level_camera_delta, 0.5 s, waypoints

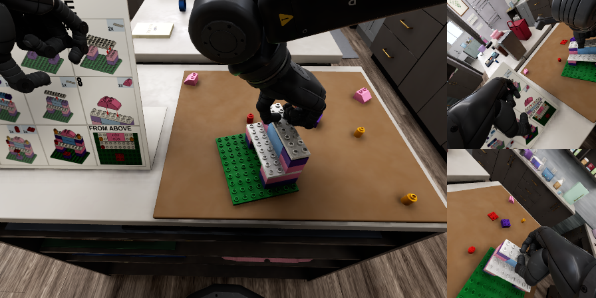R 103 282 273, 0 100 2, 97 0 22, 0, tips 17 36 106, 19 56 107, 6 44 74, -10 40 66, -21 39 60. L -210 166 248, 0 100 0, -37 0 -93, 21, tips 16 -22 107, 17 -72 108, 7 -44 74, -10 -41 66, -21 -39 59. Base. Head 2 42. Camera 387, 0 80 60, 100 0 0

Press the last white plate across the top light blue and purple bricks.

R504489481498500500500t500504500i499501502m500500500r500500500l500500500 L500499499500500500501t501500500i500500500m500500500r500500500l500500500 B500500500 E500500
